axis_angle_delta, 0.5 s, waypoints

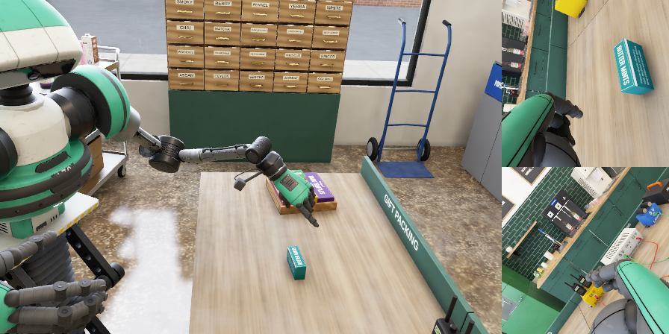R 417 -301 409, 35 93 -10, 93 -36 -10, 96, tips 15 -12 123, 21 106 124, 4 106 125, -13 107 122, -28 104 102. L 549 387 96, 24 43 -87, -87 50 1, 68, tips 15 10 124, 15 -103 125, 6 -43 74, -10 -40 66, -21 -39 60. Base. Camera 759 -604 769, -31 83 -47, 93 37 5

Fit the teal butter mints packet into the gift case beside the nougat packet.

right position: 0.0 0.0 0.0
left position: 2.4 -11.9 -1.8; rotation: 0.03 0.01 -1.00 28.7; gripper: 6.7; thumb: 0.0 0.0 0.0; index: 0.0 0.0 0.0; middle: 0.0 0.0 0.0; ring: 0.0 0.0 0.0; little: 0.0 0.0 -0.1
base: 0.0 0.0 0.0
